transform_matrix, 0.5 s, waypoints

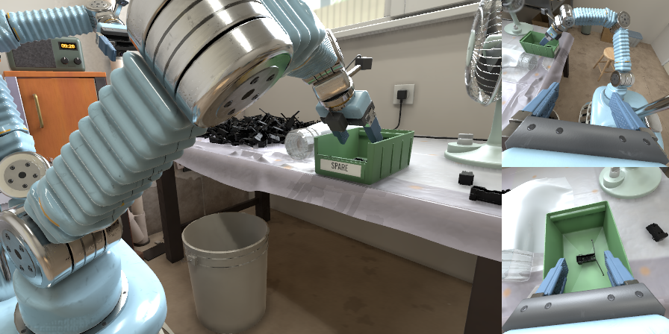R 611 -343 709, 70 0 -72, -1 -100 0, 68. L 310 107 921, 3 -84 -55, -100 -3 -1, 94. Camera 22 -657 817, 63 73 -25, 75 -66 -4
right matrix: 0.719 -0.006 0.695 0.611 -0.005 -1.000 -0.003 -0.343 0.695 -0.002 -0.719 0.709; gripper: 0.068
left matrix: 0.012 -0.999 0.030 0.310 -0.545 -0.032 -0.838 0.107 0.838 -0.006 -0.546 0.921; gripper: 0.094

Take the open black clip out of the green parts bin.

right matrix: 0.725 -0.006 0.688 0.641 -0.006 -1.000 -0.002 -0.341 0.688 -0.003 -0.725 0.655; gripper: 0.064
left matrix: 0.011 -0.999 0.030 0.310 -0.545 -0.031 -0.838 0.107 0.838 -0.007 -0.545 0.921
